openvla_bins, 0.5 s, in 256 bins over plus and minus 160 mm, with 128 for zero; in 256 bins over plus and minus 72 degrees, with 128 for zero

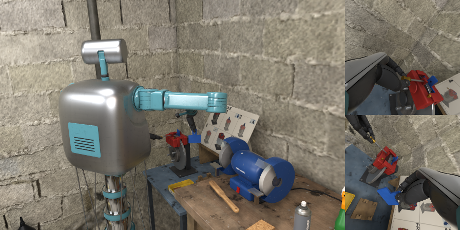R 123 85 1651, 29 91 28, -11 -26 96, 0, tips 16 39 124, 21 54 125, 4 53 126. L -81 140 1777, 88 13 46, 44 15 -88, 1, tips 16 -35 124, 16 -57 125, 7 -45 63. Base. Camera 909, -5 -96 -29

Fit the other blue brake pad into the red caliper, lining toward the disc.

88 108 153 132 180 143 0 128 128 128 128 128 128 128 128 128 128 128 128 128 128 128 0 128 128 128 128 128 128 128 128 128 128 128 128
